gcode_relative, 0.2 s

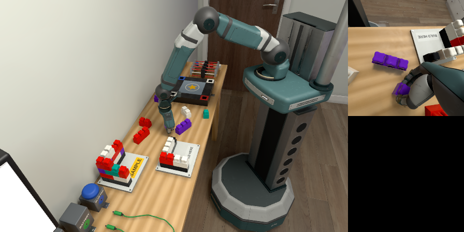R 524 -153 34, -4 -60 -80, 5 80 -60, 27, tips 15 25 124, 21 65 125, 4 68 125. Base. Camera 765 744 845, -23 -74 -63, -94 34 -6

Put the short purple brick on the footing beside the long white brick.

G91 G1 X0.2 Y0.2 Z8.8 A-0.1 B-0.2 C0.5 S12.2
